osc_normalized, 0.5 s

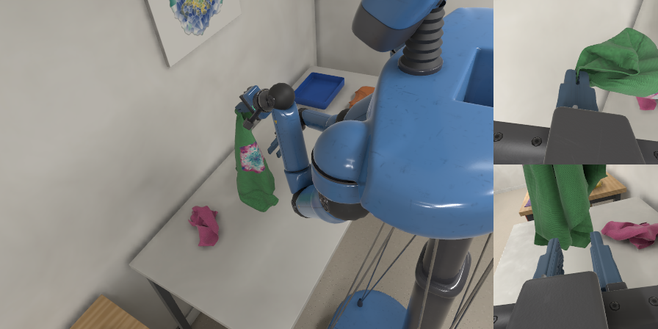R 575 -232 1063, 9 99 -14, 100 -9 0, 34. L 566 -74 1396, 84 -20 -50, -52 -5 -85, 2. Base. Camera -109 700 2086, 50 -54 -68, -82 -55 -16

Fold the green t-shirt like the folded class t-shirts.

[0.078, 0.277, 0.040, -0.056, 0.009, -0.053, -0.11, 0.000, 0.000, 0.000, 0.000, 0.000, 0.000, 0.99, 0.000, 0.000, 0.000]
